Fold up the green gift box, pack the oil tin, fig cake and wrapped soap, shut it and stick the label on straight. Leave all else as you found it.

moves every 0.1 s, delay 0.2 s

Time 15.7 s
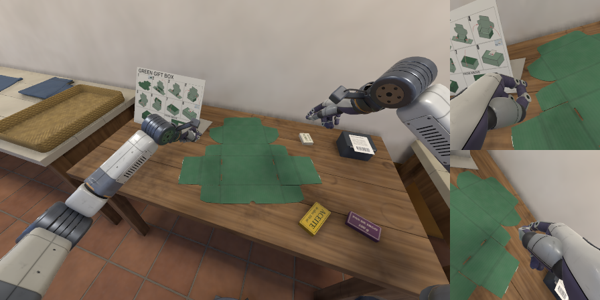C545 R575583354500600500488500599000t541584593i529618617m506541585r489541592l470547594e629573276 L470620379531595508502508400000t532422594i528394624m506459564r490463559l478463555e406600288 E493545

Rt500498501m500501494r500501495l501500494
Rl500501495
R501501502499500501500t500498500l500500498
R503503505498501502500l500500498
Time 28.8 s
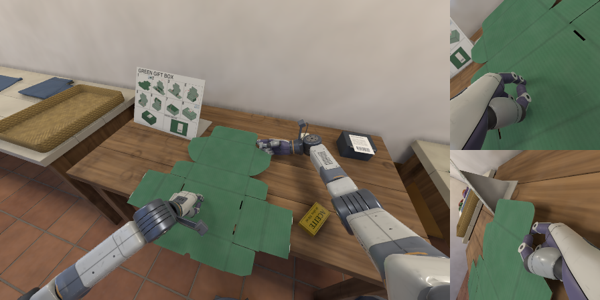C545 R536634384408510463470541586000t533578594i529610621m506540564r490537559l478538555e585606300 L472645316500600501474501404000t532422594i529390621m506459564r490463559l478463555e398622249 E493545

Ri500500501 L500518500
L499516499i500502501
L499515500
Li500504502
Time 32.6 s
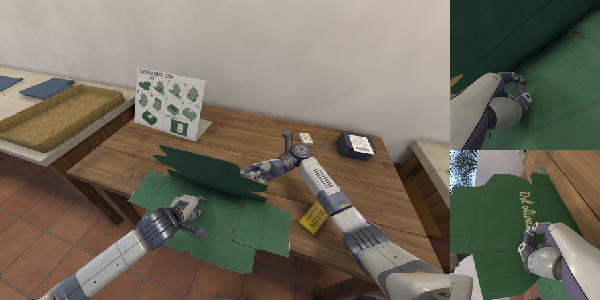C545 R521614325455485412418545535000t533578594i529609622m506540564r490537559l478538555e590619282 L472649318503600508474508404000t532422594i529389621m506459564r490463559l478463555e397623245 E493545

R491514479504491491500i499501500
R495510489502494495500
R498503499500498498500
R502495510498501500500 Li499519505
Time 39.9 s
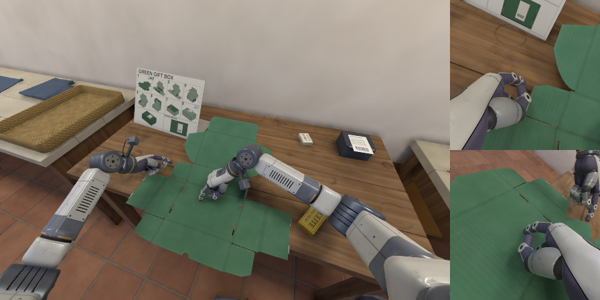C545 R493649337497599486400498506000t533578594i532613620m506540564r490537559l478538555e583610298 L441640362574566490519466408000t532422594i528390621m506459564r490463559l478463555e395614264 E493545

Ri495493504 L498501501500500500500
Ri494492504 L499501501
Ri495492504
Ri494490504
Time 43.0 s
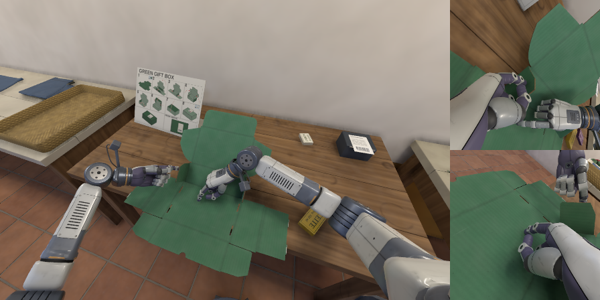C545 R492649336495599486400496506000t533578594i529612621m506540564r490537559l478538555e584611297 L456624344598509483492436424000t532422594i529391622m506459564r490463559l478463555e399622252 E493545

L530519508495491506500
L525522508496491506500i499500500
Ri494469506 L517518507497493504500
L509511505
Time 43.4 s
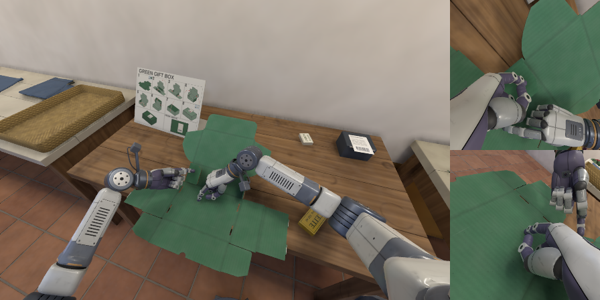C545 R491649336495599486400496506000t533578594i529612621m506540564r490537559l478538555e584611297 L470629346599516495507431428000t532422594i530392622m506459564r490463559l478463555e404625252 E493545

L502499500500499500500i499499500
L500488492503499498500
L499478486505498496500i499499500
Ri495469505 L499473485506498495500i499499500
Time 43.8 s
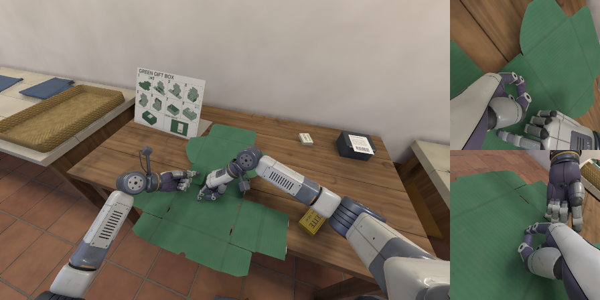C545 R491649336495599486400496506000t533578594i529612621m506540564r490537559l478538555e584611297 L474633347598519500514430429000t532422594i529392622m506459564r490463559l478463555e407627251 E493545

L496474480506499495500
L491479470503500494500i500499500
Ri495468505 L485487459501500493500i501500500
L480494450499500492500
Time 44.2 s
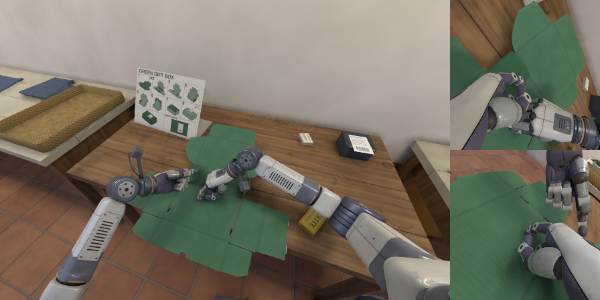C545 R491649336495599486400495506000t533578594i529611621m506540564r490537559l478538555e584611297 L473622339599512504511436424000t532422594i528390622m506459564r490463559l478463555e404628240 E493545

L479501446498500493500
Ri495468505 L479506445497499493500
Ri495468505 L480510445497498493500
L480513445497497493500
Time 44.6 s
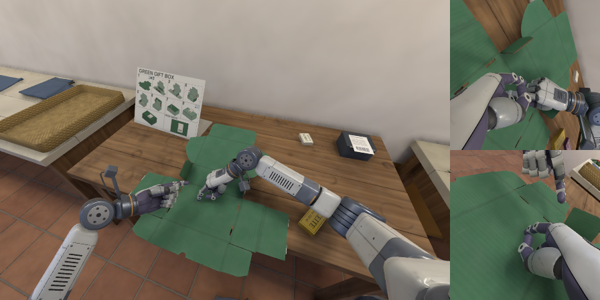C545 R491649336495599486400495506000t533578594i529611621m506540564r490537559l478538555e584611297 L465619318600503505506434425000t532422594i529390622m506459564r490463559l478463555e397624216 E493545

Ri495467505 L481516446496496494500e510475429
L482519446496495494500
L484522448496493494500
L485526450495492493500
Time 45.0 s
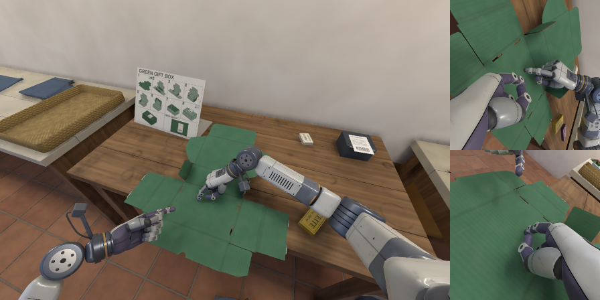C545 R491649336495599486400495506000t533578594i529611621m506540564r490537559l478538555e584611297 L458623299599496509504431428000t532422594i529390622m506459564r490463559l478463555e398617195 E493545

L489533458495489492500
L496541471496486492500
L506541492497485493500
L514533514499488495500
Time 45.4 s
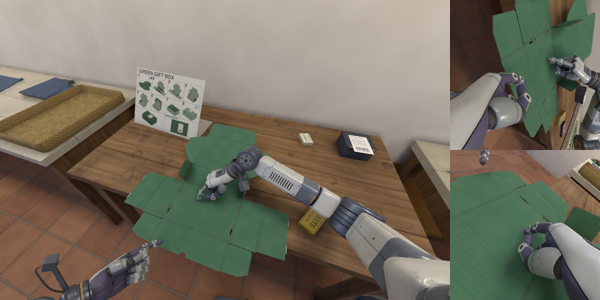C545 R491649336495599486400495506000t533578594i529611621m506540564r490537559l478538555e584611297 L451633280597488521505426433000t532422594i529390622m506459564r490463559l478463555e410606171 E493545

L514520524500492498500
L508510517
hold
Ri494468505
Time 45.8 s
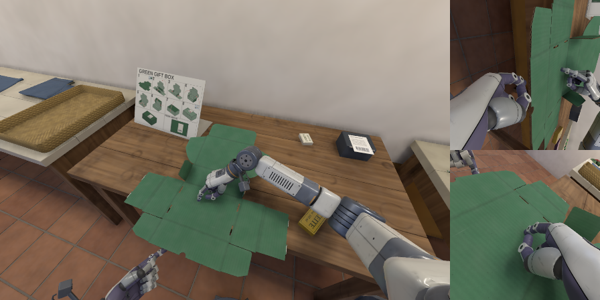C545 R491649336495599486400495506000t533578594i529611621m506540564r490537559l478538555e583611297 L454646282591481537511425435000t532422594i529390622m506459564r490463559l478463555e424611169 E493545

L500500501500500500500
hold
hold
hold
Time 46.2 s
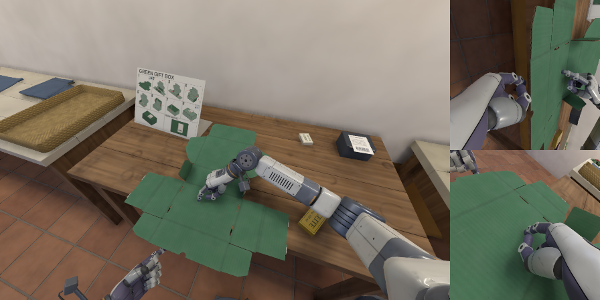C545 R491649336495599486400495506000t533578594i529611621m506540564r490537559l478538555e584611297 L455646283590481538512425435000t532422594i529390622m506459564r490463559l478463555e424612170 E493545

hold
L501500502
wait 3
L503492500500501500500
L505483500
L505478500501501500500
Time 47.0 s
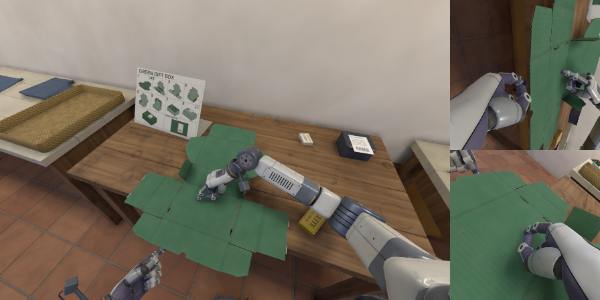C545 R491649336495599486400495506000t533578594i529611621m506540564r490537559l478538555e584611297 L455646283590481538511425435000t532422594i529390622m506459564r490463559l478463555e424612170 E493545

L502478502501501499500
L501477505501501499500
L502477508502501499500
Ri495469506 L504477512502501500500e494504505
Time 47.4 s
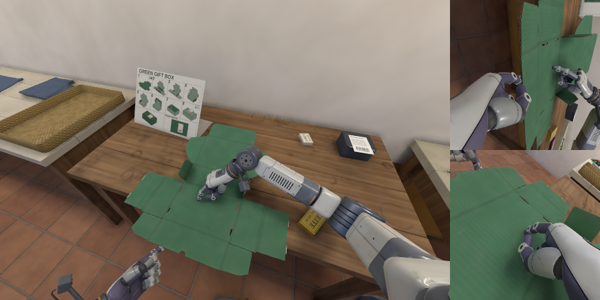C545 R491649336495599486400495506000t533578594i529611621m506540564r490537559l478538555e584611297 L457637283591480537510425435000t532422594i527387620m506459564r490463559l478463555e422609168 E493545

L505478516502502500500i503505502e493508510
L506479522502502499500i503506502e491513516
L508480527502502499500
Ri495469505 L510484532501503501500i504507502
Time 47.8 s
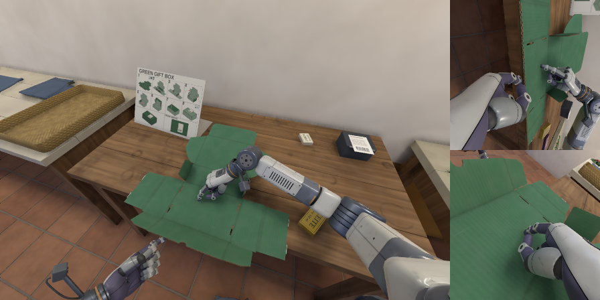C545 R491649337495599487400496506000t533578594i529610621m506540564r490537559l478538555e584611297 L458629286591479535509426434000t532422594i526386620m506459564r490463559l478463555e419610170 E493545

L511488535499505504500
L511495537498506505500i505506502
L510501537497506505500i504504501
Ri495469505 L510509536496505505500
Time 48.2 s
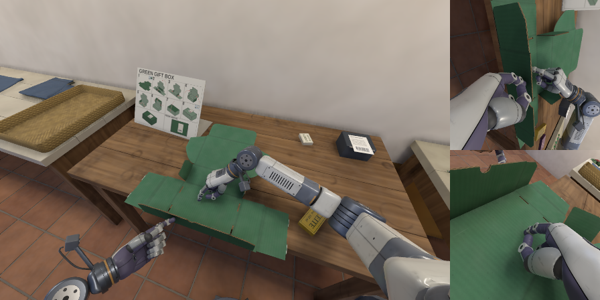C545 R491649337495599487400496506000t533578594i529610621m506540564r490537559l478538555e584611297 L462623299594483530507425434000t532422594i528394622m506459564r490463559l478463555e411619186 E493545

L509514533496506505500i503500500
L508519529497506505500i503497499
L506520523497505504500
L504515514498503503500i502494499
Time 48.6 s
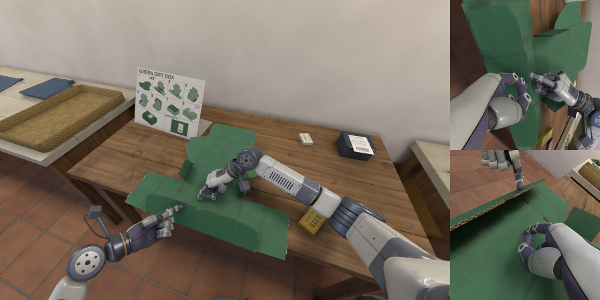C545 R491649337495599487400496506000t533578594i529610621m506540564r490537559l478538555e584611297 L465627309596489524507423437000t532422594i530398623m506459564r490463559l478463555e407624199 E493545

L502508507498502502500i502491498
Ri497471504 L499497500496503502500
L494487495493505502500i500486497
L485482488492506503500i501485496
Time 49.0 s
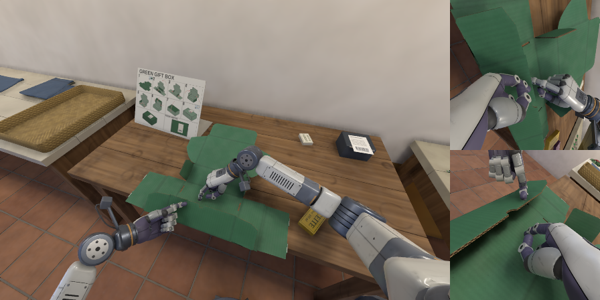C544 R492648337495599487400495506000t533578594i527609622m506540564r490537559l478538555e584611298 L466629313598494520508421439000t532422594i531405625m506459564r490463559l478463555e405626207 E493545

Ri497471504 L476484483491507504500i500487496e471482499
Ri497472504 L471491480491508504500i499488495
L469499481490508505500i499488495
L464506486491506506500i499490495
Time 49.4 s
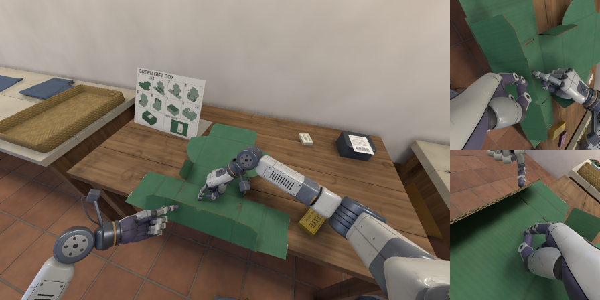C545 R491648337494599487400495506000t533578594i528608622m506540564r490537559l478538555e584611297 L458623306599501512507415447000t532422594i530390621m506459564r490463559l478463555e395620207 E493545

L459509491491505507500i499494497
Ri497473505 L453510497491504508500i500495498
L452509503491504508500i500506503
L456507507492503507500i500509504
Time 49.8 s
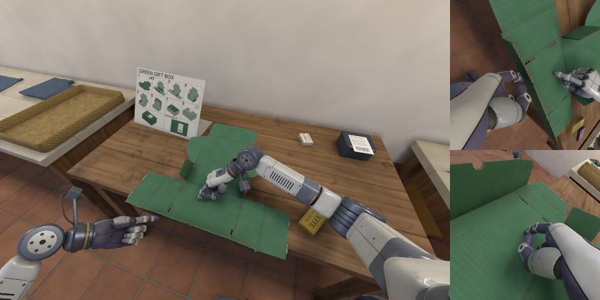C545 R491648337494599487400495506000t533578594i529608622m506540564r490537559l478538555e584611297 L442626301599511504512410457000t532422594i529380617m506459564r490463559l478463555e384610206 E493545

Ri496474505 L465505508494502505500i500509504
L479502506i500504502
L491501504
hold
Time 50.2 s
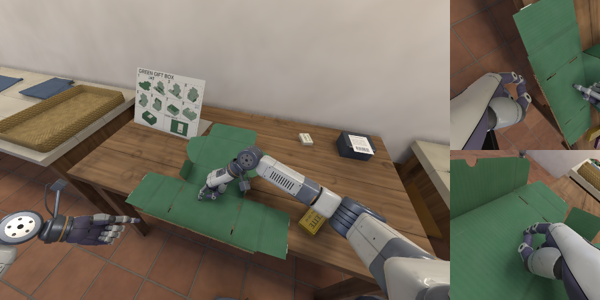C545 R492648337494599487400495506000t533578594i529609622m506540564r490537559l478538555e584611297 L428628303598518500517408464000t532422594i529389621m506459564r490463559l478463555e377605210 E493545

L500501502499500500500
hold
Ri497474505
L503499508499500500500
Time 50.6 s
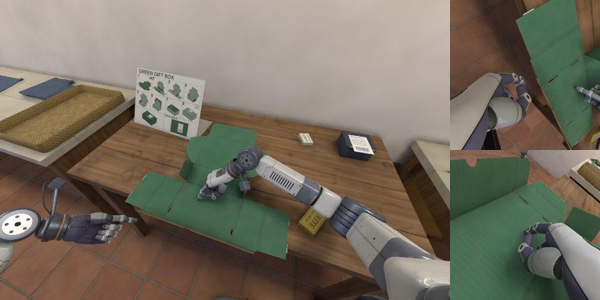C545 R492648337494599487400495506000t533578594i528609622m506540564r490537559l478538555e584611297 L428628303598518500517408464000t532422594i529390622m506459564r490463559l478463555e377604211 E493545

L509495519496499501500
L513490529494499501500e496504537
L516487531492499502500e497505542
L519487529492499501500
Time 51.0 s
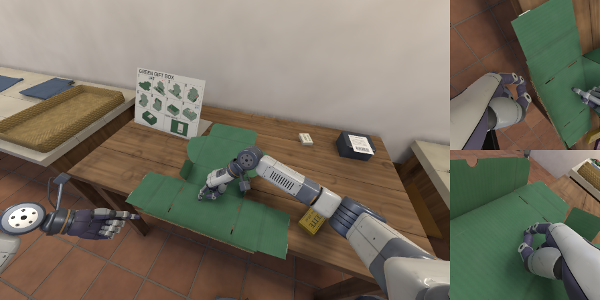C545 R492648337495599487400495506000t533578594i529609622m506540564r490537559l478538555e584611297 L431626309598519500518407468000t532422594i529390622m506459564r490463559l478463555e376605219 E493545

L522488525493499501500i500499499
Ri496475505 L527489520493499501500i500501500
L531491514493499501500
L533493508492499502500i500503501
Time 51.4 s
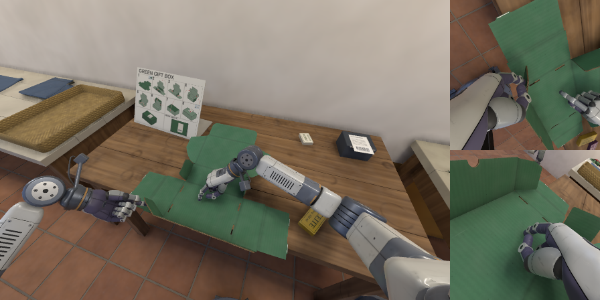C545 R492648337495599487400495506000t533578594i529609622m506540564r490537559l478538555e584610297 L439621318598521500521405478000t532422594i529387620m506459564r490463559l478463555e377607234 E493545

L533494502491500504500i500504501
L531496496489501505500
L529498491488502506500i499503501
L525502486487502506500i499503501
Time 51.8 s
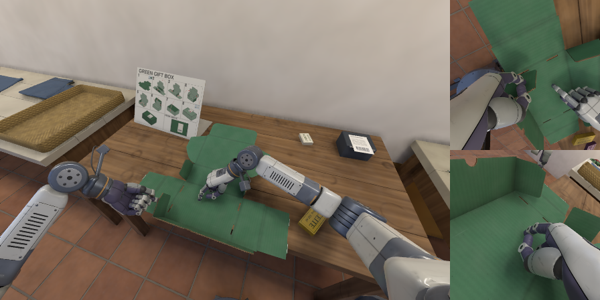C545 R492648337495599487400495506000t533578594i529609621m506540564r490537559l478538555e584610297 L452618319597526497525404490000t532422594i529389621m506459564r490463559l478463555e380609245 E493545

L521506483487502506500i499504502
L516510481487502506500
Ri497476505 L511512483488502506500
L506511487491502504500i499500500e500497504
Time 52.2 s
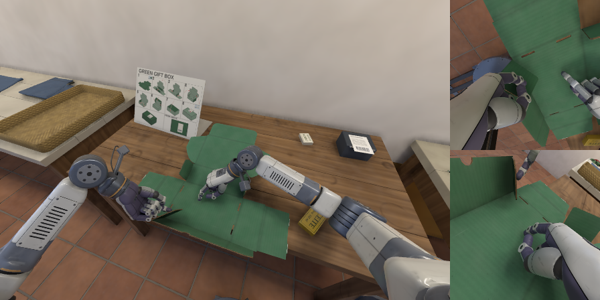C545 R492648337495599487400495506000t533578594i529609621m506540564r490537559l478538555e584610297 L459620312594533491533406504000t532422594i529392622m506459564r490463559l478463555e383609251 E493545

L503507494495501502500e498496502
L502499503500499500500i499498499e496495503
L506492512504497498500e499496507
L510486519506496497500i500497499e502498510
